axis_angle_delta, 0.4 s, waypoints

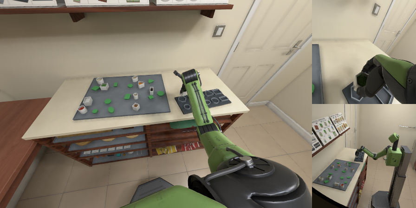R 602 -391 110, 23 11 -97, 45 -89 0, 41, tips 15 17 124, 23 74 125, 6 73 125, -10 43 56. Base. Head -18 48. Camera 122 -25 593, 64 -21 -74, -31 -95 0

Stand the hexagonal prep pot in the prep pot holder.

position: 0.3 0.2 -0.1; rotation: 0.26 0.89 0.38 0.2; gripper: 2.7; thumb: 0.1 2.1 -0.5; index: -0.1 -1.1 -0.2; middle: 0.0 -1.0 -0.3; ring: 0.0 0.0 0.0
base: -0.7 0.0 -0.7
head: 0.2 0.1
